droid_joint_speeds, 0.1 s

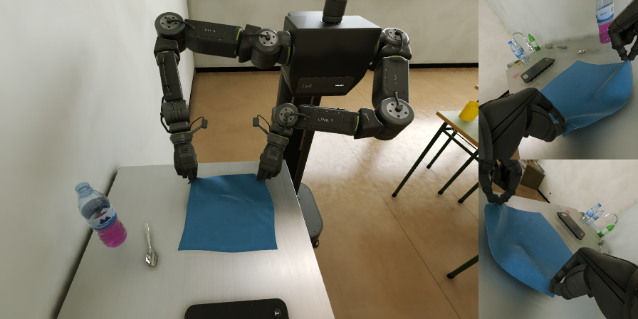R joints 55 107 -84 117 89 -23 -4, 377 -460 958, 3 0 -100, 97 23 3, 0, tips 12 31 105, 14 41 105, 5 38 53, -9 36 47, -18 35 43. L joints 69 -13 -93 89 33 -79 93, 386 -257 958, -7 -21 -98, -96 28 1, 0, tips 13 -33 104, 14 -45 105, 6 -37 53, -8 -36 47, -18 -35 43. Torso joints 776. Camera 888 -363 1504, -73 6 -68, 7 100 1

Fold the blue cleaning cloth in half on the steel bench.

[0.12, 0.35, 0.32, 0.33, -0.07, -0.37, 0.47, 1.00, 0.000, 0.000, 0.000, 0.000, 0.000, 0.000, 0.000, 0.000, 0.000, 0.000, 0.000, 0.000, 0.000, 0.000, 0.000, 0.70, -0.06, -0.13, 0.33, 0.50, -0.22, 0.73, 1.00, 0.000, 0.000, 0.000, 0.007, 0.011, -0.001, 0.000, 0.000, 0.000, 0.000, 0.000, 0.000, 0.000, 0.000, 0.000, 0.003]
